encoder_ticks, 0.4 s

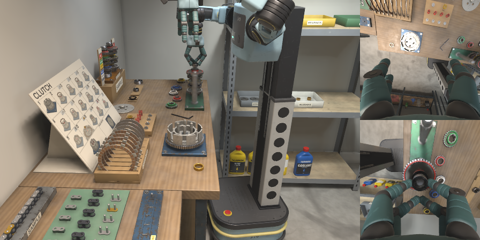R joints 93 31 -87 129 94 -92 100, 310 -49 183, 2 0 -100, 100 -3 2, 25, tips 18 -20 130, 19 21 131, -19 5 126, -19 -6 126. L joints 145 69 -114 96 -68 115 -62, 404 380 386, 0 0 -100, 0 -100 0, 112, tips 19 66 131, 19 -66 131, -19 -66 131, -19 66 131. Torso joints 766. Base. Camera 545 1430 561, -10 -90 -42, -99 11 0
3111,2406,1060,3520,3121,1000,3183,25,18,-20,130,19,21,131,-19,5,126,-19,-6,126,3693,2833,754,3140,1274,3362,1342,112,19,66,131,19,-66,131,-19,-66,131,-19,66,131,766,0,0,2048

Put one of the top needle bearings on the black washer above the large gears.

3108,2408,1057,3521,3116,1002,3182,9,18,-3,123,19,-9,116,-19,-7,119,-19,6,119,3693,2833,754,3140,1274,3362,1342,112,19,66,131,19,-66,131,-19,-66,131,-19,66,131,766,0,0,2048
